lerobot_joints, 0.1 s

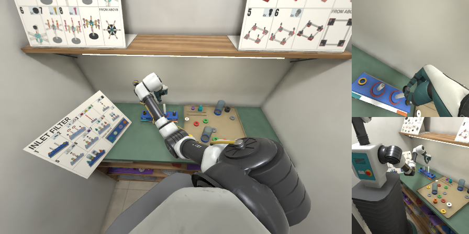R joints 36 4 80 -23 -89 40, 584 -331 201, -1 0 -100, 69 -72 0, 3, tips 15 33 124, 16 57 126, 7 45 63, -10 43 56, -22 41 51. Torso joints 442. Base. Head -38 50. Camera 54 -51 720, 50 -39 -77, -62 -79 0
{"j1.pos": 36.2, "j2.pos": 3.5, "j3.pos": 80.5, "j4.pos": -22.6, "j5.pos": -89.0, "j6.pos": 39.6, "grip.pos": 3, "thumb_x.pos": 14.9, "thumb_y.pos": 33.3, "thumb_z.pos": 124.3, "index_x.pos": 15.9, "index_y.pos": 56.8, "index_z.pos": 125.7, "middle_x.pos": 6.9, "middle_y.pos": 45.2, "middle_z.pos": 62.7, "ring_x.pos": -10.4, "ring_y.pos": 43.1, "ring_z.pos": 55.7, "little_x.pos": -21.9, "little_y.pos": 41.3, "little_z.pos": 51.2, "t1.pos": 441.5, "forward.pos": 0.0, "left.pos": 0.0, "turn_left.pos": 0.0, "pan.pos": -38.1, "tilt.pos": 50.0}

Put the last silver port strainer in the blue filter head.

{"j1.pos": 40.0, "j2.pos": -0.7, "j3.pos": 72.2, "j4.pos": -22.5, "j5.pos": -81.8, "j6.pos": 35.0, "grip.pos": 0, "thumb_x.pos": 15.9, "thumb_y.pos": 42.0, "thumb_z.pos": 122.0, "index_x.pos": 17.0, "index_y.pos": 49.0, "index_z.pos": 123.2, "middle_x.pos": 6.8, "middle_y.pos": 45.3, "middle_z.pos": 63.2, "ring_x.pos": -10.2, "ring_y.pos": 42.6, "ring_z.pos": 55.8, "little_x.pos": -21.1, "little_y.pos": 40.4, "little_z.pos": 51.8, "t1.pos": 441.5, "forward.pos": 0.0, "left.pos": 0.1, "turn_left.pos": 0.0, "pan.pos": -38.1, "tilt.pos": 50.0}
